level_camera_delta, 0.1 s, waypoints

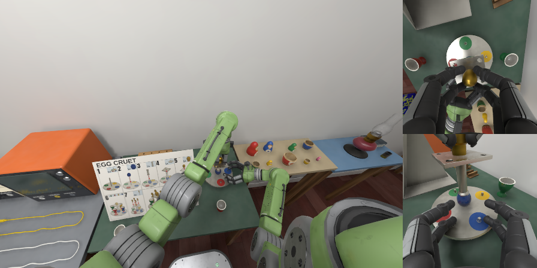R 152 690 415, -85 39 34, 37 0 93, 54, tips 18 -35 146, 18 35 146, -18 35 147, -18 -35 146. L 98 580 422, 0 100 0, 7 0 100, 13, tips 19 13 147, 18 -16 146, -18 -13 147, -18 14 147. Base. Camera 1533, 0 69 73, 100 0 0

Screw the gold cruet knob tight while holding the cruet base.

R500514496499500498501t500500500i500500500m500503500r500497500 L501501502500500500495t500497500i500503500m500504500r500497500 B500500500
